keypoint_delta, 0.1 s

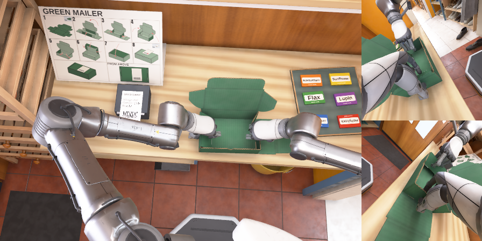R 275 1224 361, 1 98 17, -100 0 7, 0, tips 19 46 121, 20 59 123, 7 48 68, -12 38 93. L 74 1206 356, 0 100 0, -100 0 -6, 17, tips 16 -30 121, 18 -76 123, 7 -49 68, -11 -47 60. Base. Camera 1246, 0 94 33, 100 1 0

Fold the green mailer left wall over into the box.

R500502500500499500500499500t501517491i501490495m500500500r499504499 L500500500505501501496501501t500497499i499500500m500500500r500501500 B500500500
